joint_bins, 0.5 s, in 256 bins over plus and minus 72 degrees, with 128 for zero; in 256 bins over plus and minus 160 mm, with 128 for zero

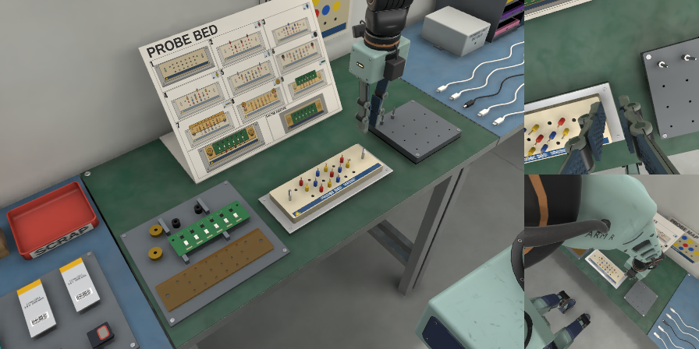R joints 9 43 -8 103 9 35 -26, 507 -128 93, -1 0 -100, 6 -100 0, 20. Torso joints 425. Base. Camera -8 411 690, 61 -32 -72, -51 -86 -5

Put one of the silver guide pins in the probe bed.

138 142 125 104 131 139 116 36 129 128 128 128
